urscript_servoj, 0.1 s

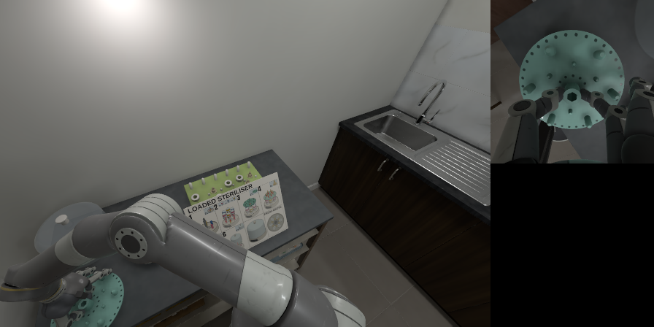R joints -63 64 32 69 -52 60 87, 174 704 92, 0 10 -100, 100 -5 0, 23, tips 0 -24 175, 30 108 170, 0 22 177, -30 105 171. Torso joints 853. Base. Camera 22 156 906, 71 -1 -70, -2 -100 0
servoj([-1.0968, 1.1190, 0.5600, 1.2012, -0.9145, 1.0411, 1.5217])
rq_move(217)
set_thumb([0.000, -0.024, 0.175])
set_index([0.030, 0.108, 0.170])
set_middle([0.000, 0.022, 0.177])
set_ring([-0.030, 0.105, 0.171])
set_torso([0.853])
set_base([0.000, 0.000, 0.0000])

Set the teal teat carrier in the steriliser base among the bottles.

servoj([-1.0347, 1.0374, 0.5729, 1.2494, -0.8897, 1.0844, 1.4544])
rq_move(242)
set_thumb([0.000, -0.014, 0.171])
set_index([0.030, 0.104, 0.172])
set_middle([0.000, 0.006, 0.172])
set_ring([-0.030, 0.098, 0.176])
set_base([0.000, 0.000, 0.0004])
